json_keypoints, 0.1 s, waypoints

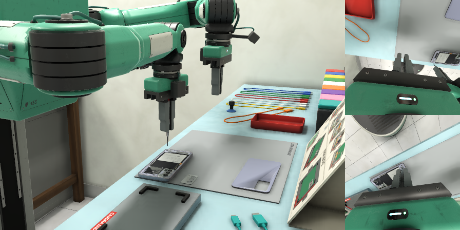R 449 26 70, 0 1 -100, 28 96 0, 8. L 521 199 131, -1 0 -100, -1 -100 0, 8. Base. Camera 807 -786 337, -38 89 -26, 92 39 0
{"right": {"points": [449.3, 25.4, 190.0, 445.2, 12.4, 69.9, 453.2, 39.7, 70.1]}, "left": {"points": [521.3, 198.6, 251.5, 520.4, 184.7, 131.4, 520.8, 213.1, 131.5]}, "base": [0.0, 0.0, 0.000]}

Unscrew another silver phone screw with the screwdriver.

{"right": {"points": [448.9, 26.5, 191.1, 441.6, 19.9, 71.1, 456.1, 33.7, 71.1]}, "left": {"points": [521.2, 198.5, 251.2, 520.6, 183.8, 131.2, 521.0, 212.9, 131.2]}, "base": [0.0, 0.3, 0.000]}
